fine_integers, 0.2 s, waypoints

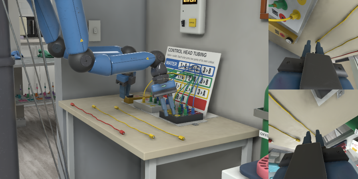R 479 -301 78, 9 -34 -94, 90 -37 22, 20. L 485 92 78, 9 34 -93, -90 -37 -22, 20. Base. Camera -380 -1514 466, 49 85 -20, 87 -50 1
47947,-30071,7774,23483,15151,-1594,1970,48493,9191,7808,-23413,15200,1607,2049,0,0,0

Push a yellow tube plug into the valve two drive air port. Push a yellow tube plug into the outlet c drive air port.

46739,-32853,7034,20919,16295,-4321,1969,46941,9265,7039,-20812,16344,4529,2049,45,92,-1
